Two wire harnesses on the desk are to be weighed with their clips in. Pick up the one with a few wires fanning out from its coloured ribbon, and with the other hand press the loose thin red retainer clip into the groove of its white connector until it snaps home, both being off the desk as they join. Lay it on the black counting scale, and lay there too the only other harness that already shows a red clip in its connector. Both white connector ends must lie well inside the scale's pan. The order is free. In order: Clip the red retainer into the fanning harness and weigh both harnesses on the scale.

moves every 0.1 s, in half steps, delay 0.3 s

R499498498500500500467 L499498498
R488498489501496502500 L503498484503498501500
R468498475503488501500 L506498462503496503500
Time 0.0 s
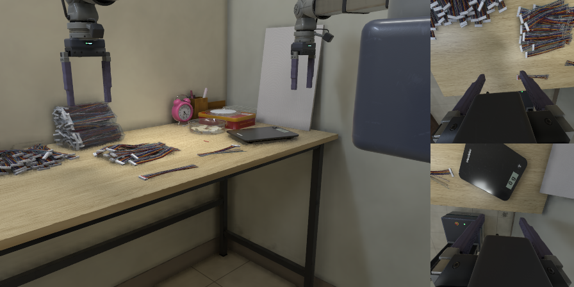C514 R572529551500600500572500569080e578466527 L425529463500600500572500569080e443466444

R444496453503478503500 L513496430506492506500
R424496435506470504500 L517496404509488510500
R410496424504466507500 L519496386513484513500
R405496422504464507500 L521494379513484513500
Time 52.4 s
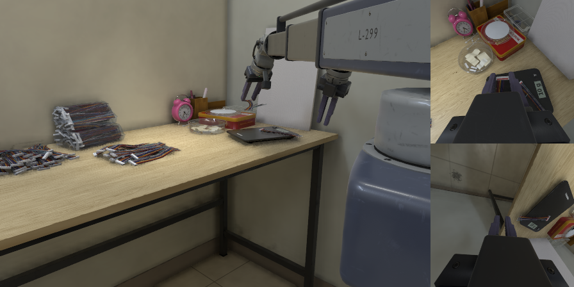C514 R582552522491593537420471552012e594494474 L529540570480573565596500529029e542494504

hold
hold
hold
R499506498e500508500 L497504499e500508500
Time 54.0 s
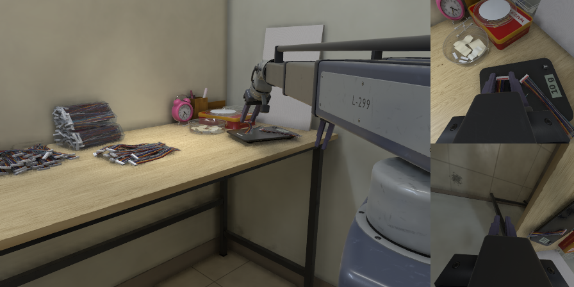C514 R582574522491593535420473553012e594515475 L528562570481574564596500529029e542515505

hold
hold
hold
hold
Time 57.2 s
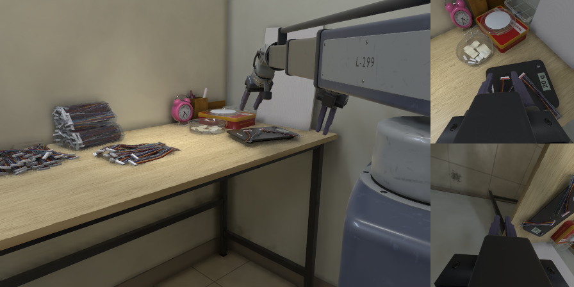C514 R582560522491593536420471552012e594502474 L529548561480573565596500529041e543502495

L502498449
L501498464
L499498477
hold
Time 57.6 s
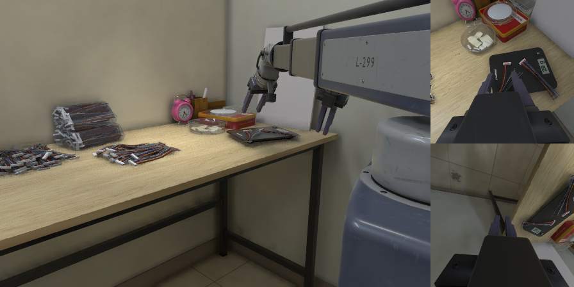C514 R582560522491593536420471552012e594502474 L530548548480573565596500529041e544502482

hold
hold
hold
L499498498
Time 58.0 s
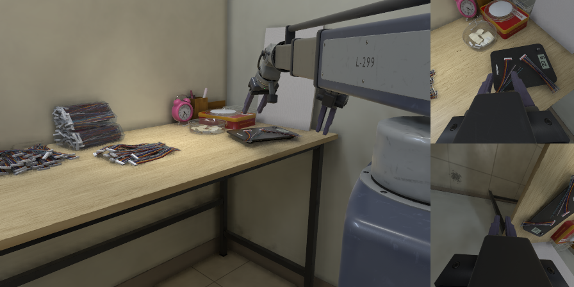C514 R582560522491593536420471552012e594502474 L530548545480573565596500529041e544502479

hold
hold
hold
hold
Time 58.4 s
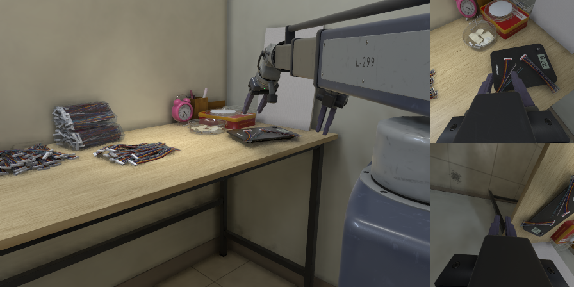C514 R582560522491593536420471552012e594502474 L530548545480573565596500529041e544502480

hold
hold
hold
hold
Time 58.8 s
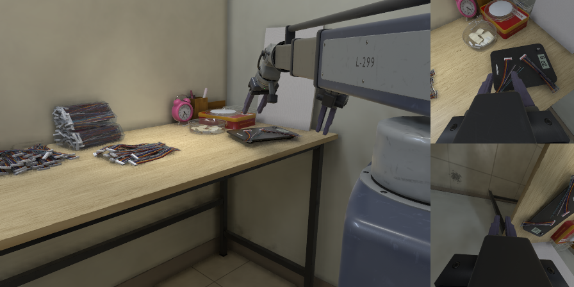C514 R582560522491593536420471552012e594502474 L530548545480573565596500529041e544502479

hold
hold
hold
hold
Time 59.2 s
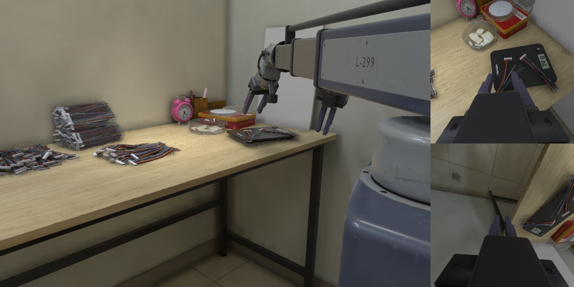C514 R582560522491593536420471552012e594502474 L530548545480573565596500529041e544502479

done
